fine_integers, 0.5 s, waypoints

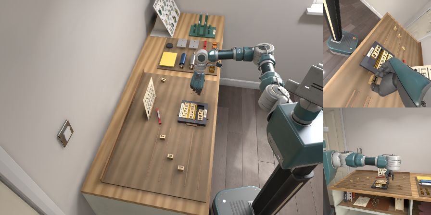R 268 -540 957, -10 -22 -97, 38 89 -24, 13, tips 15 26 124, 15 66 125, 6 44 66, -10 41 59, -22 40 54. Base. Camera 623 488 2030, -8 -65 -75, -99 14 -2
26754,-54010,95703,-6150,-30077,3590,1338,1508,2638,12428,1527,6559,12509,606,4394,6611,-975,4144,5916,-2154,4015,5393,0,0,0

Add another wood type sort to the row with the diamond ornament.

26926,-49355,95440,7421,-30744,2200,0,1567,3131,12356,1579,6078,12392,599,4396,6604,-991,4098,5973,-2089,4035,5460,4,8,1
